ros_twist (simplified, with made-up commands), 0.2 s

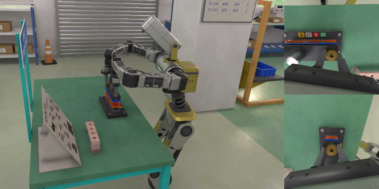R 419 -191 149, 0 0 -100, -91 -42 0, 35. L 388 2 149, -1 0 -100, 8 100 0, 35. Base. Camera 535 1621 861, -18 -90 -40, -98 17 6

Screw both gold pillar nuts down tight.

right_twist: {linear: {x: 0.000, y: 0.000, z: 0.000}, angular: {x: -0.01, y: 0.00, z: -1.08}}
right_gripper: {position: 0.029}
left_twist: {linear: {x: 0.000, y: 0.000, z: 0.000}, angular: {x: 0.01, y: 0.01, z: -1.10}}
left_gripper: {position: 0.029}
cmd_vel: {linear: {x: 0.000, y: 0.000}, angular: {z: 0.00}}
